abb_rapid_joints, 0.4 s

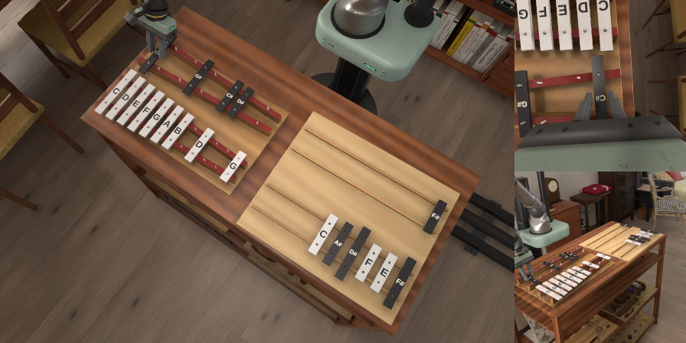R joints 66 42 25 92 -2 36 -49, 489 -422 919, 34 2 -94, 3 -100 0, 29. Torso joints 522. Base. Camera 904 278 1942, -26 -21 -94, -59 81 -2
MoveAbsJ [66.3,42.3,25.2,92.1,-1.8,35.5,-49.5], vmax, fine, tool0;
g_MoveTo 29.0;
Set_torso [522.3];
Set_base [0.0,0.0,0.0];

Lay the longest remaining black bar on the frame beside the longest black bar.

MoveAbsJ [64.1,36.2,25.8,97.1,-0.5,35.5,-46.0], vmax, fine, tool0;
g_MoveTo 35.0;
Set_base [0.0,-0.1,0.0];
